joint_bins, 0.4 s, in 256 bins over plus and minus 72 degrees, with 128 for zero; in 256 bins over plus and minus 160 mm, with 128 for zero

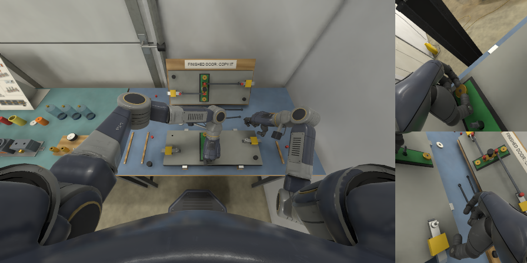R joints 69 23 -51 98 50 -90 -51, 442 -278 109, 0 0 -100, 71 70 0, 27, tips 16 18 107, 16 76 107, 7 44 74, -10 40 66, -21 39 59. L joints -7 68 -104 59 111 -86 -124, 322 -46 42, -1 0 -100, 99 -13 -1, 8, tips 23 -31 106, 18 -63 108, 7 -45 62, -10 -43 56, -22 -41 51. Torso joints 698. Base. Head 0 60. Camera 100 -1 692, 50 0 -87, 0 -100 0

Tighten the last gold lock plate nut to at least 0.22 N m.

128 128 128 128 128 128 128 72 128 128 128 128 128 128 128 128 128 128 128 128 128 128 128 118 130 125 124 123 118 106 0 127 128 127 128 128 128 128 128 128 128 128 128 128 128 128 128 128 128 128 128 128
